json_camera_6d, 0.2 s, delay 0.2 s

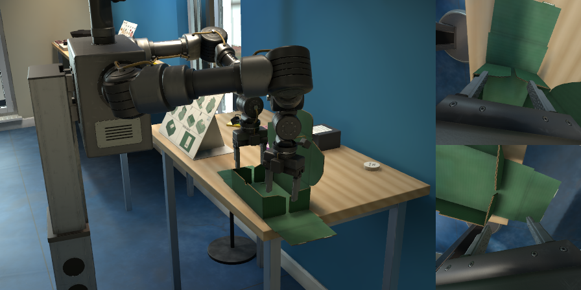R 184 136 1449, -2 93 37, 78 24 -58, 75. L 112 61 1728, 3 94 34, 93 -15 33, 84. Base. Camera 739, -3 -94 -34
{"right": {"position": [0.184, 0.136, 1.449], "rotation": [0.630, -0.274, 0.727, 0.777, 0.242, -0.581], "gripper": 0.075}, "left": {"position": [0.112, 0.061, 1.728], "rotation": [-0.356, -0.303, 0.884, 0.934, -0.146, 0.326], "gripper": 0.084}, "base": [0.000, 0.000, 0.000]}

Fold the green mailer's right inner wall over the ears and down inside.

{"right": {"position": [0.222, 0.205, 1.401], "rotation": [0.890, -0.174, 0.422, 0.456, 0.352, -0.817], "gripper": 0.075}, "left": {"position": [0.112, 0.068, 1.731], "rotation": [-0.357, -0.306, 0.883, 0.933, -0.147, 0.327], "gripper": 0.084}, "base": [0.000, 0.000, 0.000]}
